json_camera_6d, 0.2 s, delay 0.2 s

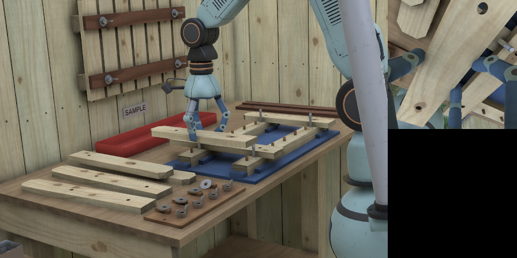R 25 6 1466, 4 97 22, 58 -21 79, 59, tips 0 -46 147, 26 21 145, -26 21 145. Base. Camera 467, -6 -97 -24
{"arm": {"position": [0.025, 0.006, 1.466], "rotation": [-0.815, -0.097, 0.572, 0.578, -0.206, 0.789], "gripper": 0.059, "thumb": [0.000, -0.046, 0.147], "index": [0.026, 0.021, 0.145], "middle": [-0.026, 0.021, 0.145]}, "base": [0.000, 0.000, 0.000]}

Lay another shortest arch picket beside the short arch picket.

{"arm": {"position": [0.061, 0.030, 1.491], "rotation": [-0.815, -0.092, 0.572, 0.578, -0.214, 0.788], "gripper": 0.045, "thumb": [0.000, -0.029, 0.144], "index": [0.019, 0.011, 0.142], "middle": [-0.020, 0.012, 0.142]}, "base": [0.000, 0.000, 0.000]}
